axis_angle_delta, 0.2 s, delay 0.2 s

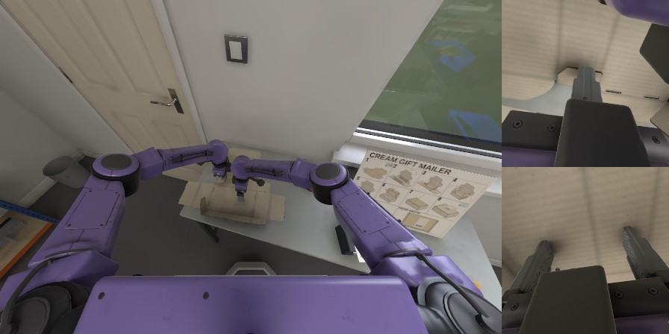R 504 37 15, 0 0 -100, 98 -18 0, 94. L 562 135 48, 1 0 -100, -98 18 -1, 0. Base. Head 0 55. Camera 118 -1 769, 57 0 -82, 0 -100 0

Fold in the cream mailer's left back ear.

right position: -0.1 -0.2 -0.3; rotation: -0.31 -0.95 0.03 0.2; gripper: 9.4
left position: -8.1 0.8 -1.2; rotation: -0.59 0.79 -0.13 0.7; gripper: 4.0
base: 0.0 0.0 0.0
